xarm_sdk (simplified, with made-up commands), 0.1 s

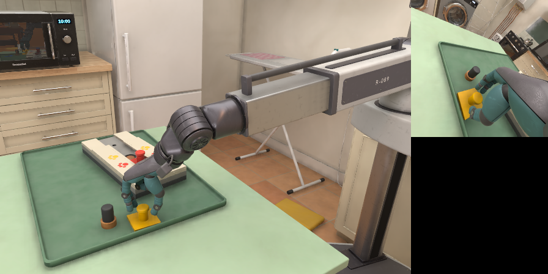R 809 29 44, -1 0 -100, 76 -65 0, 40, tips 15 20 122, 24 75 123, 6 75 123, -9 31 78, -19 32 70. Camera 886 647 470, -31 -87 -38, -94 33 2
arm.set_servo_cartesian([809.2, 28.8, 44.5, -179.8, 0.2, 49.8])
arm.set_gripper_position(365)
arm.move_thumb(14.7, 20.2, 121.6)
arm.move_index(24.0, 75.1, 122.9)
arm.move_middle(6.0, 75.3, 123.1)
arm.move_ring(-8.6, 31.0, 78.2)
arm.move_little(-18.6, 32.0, 70.0)

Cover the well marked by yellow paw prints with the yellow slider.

arm.set_servo_cartesian([808.2, 28.7, 37.6, -179.8, 0.2, 49.8])
arm.set_gripper_position(367)
arm.move_thumb(14.8, 20.8, 121.6)
arm.move_index(23.9, 75.8, 122.3)
arm.move_middle(5.9, 75.2, 123.1)
arm.move_ring(-8.6, 31.0, 78.1)
arm.move_little(-18.3, 32.3, 69.7)
